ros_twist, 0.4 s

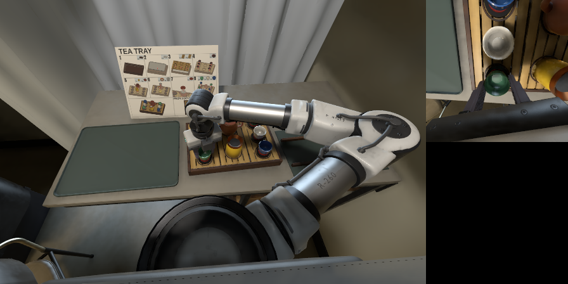R 569 6 84, 1 0 -100, 31 -95 0, 47. Base. Camera 242 -5 607, 58 -4 -82, -6 -100 0

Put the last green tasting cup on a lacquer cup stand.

twist: {linear: {x: 0.000, y: 0.000, z: -0.007}, angular: {x: 0.00, y: 0.00, z: 0.00}}
gripper: {position: 0.062}
cmd_vel: {linear: {x: 0.000, y: 0.000}, angular: {z: 0.000}}
